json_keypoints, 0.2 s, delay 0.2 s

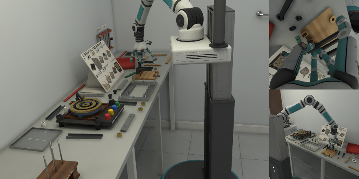R 370 -502 109, -3 1 -100, 18 98 0, 4, tips 0 -10 146, 89 -29 145, 6 8 146, -6 8 147, -90 -29 145. Base. Camera 202 1596 735, 11 -92 -37, -99 -8 -8
{"arm": {"points": [373.5, -502.9, 229.0, 368.0, -513.9, 109.0, 372.4, -489.9, 109.1], "thumb": [0.0, -9.9, 146.3], "index": [89.4, -29.3, 144.7], "middle": [6.3, 8.4, 146.3], "ring": [-6.0, 8.3, 146.7], "little": [-89.8, -29.4, 145.0]}, "base": [0.0, 0.0, 0.000]}

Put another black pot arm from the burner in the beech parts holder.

{"arm": {"points": [373.7, -501.2, 229.8, 368.5, -510.0, 109.8, 372.1, -490.4, 109.9], "thumb": [0.0, 9.1, 133.5], "index": [89.1, -29.1, 144.8], "middle": [-4.0, -5.9, 135.4], "ring": [4.4, -6.0, 135.7], "little": [-89.5, -29.3, 145.1]}, "base": [-0.1, 0.0, 0.000]}
